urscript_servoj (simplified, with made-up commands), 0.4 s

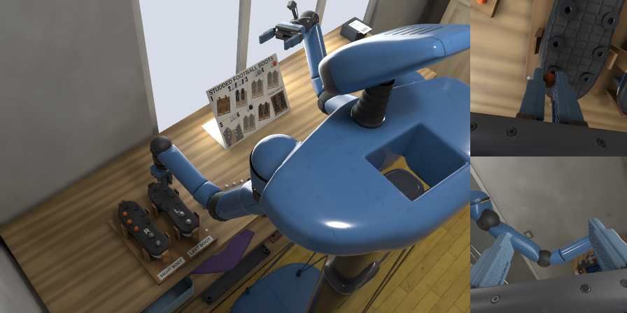R joints 17 47 80 117 -110 148, 565 -166 1445, -26 96 13, 93 29 -24, 94. L joints 10 24 77 0 -102 -2, 570 301 957, -1 0 -100, -14 99 0, 15. Torso joints 809. Base. Camera -356 683 2388, 49 -38 -79, -57 -82 4
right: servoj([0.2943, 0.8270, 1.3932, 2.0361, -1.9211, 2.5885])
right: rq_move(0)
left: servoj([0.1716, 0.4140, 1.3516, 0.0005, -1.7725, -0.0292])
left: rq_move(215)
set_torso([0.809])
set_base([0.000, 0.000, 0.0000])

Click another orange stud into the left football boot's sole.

left: servoj([0.1834, 0.4211, 1.3000, 0.0010, -1.7278, -0.0292])
left: rq_move(255)
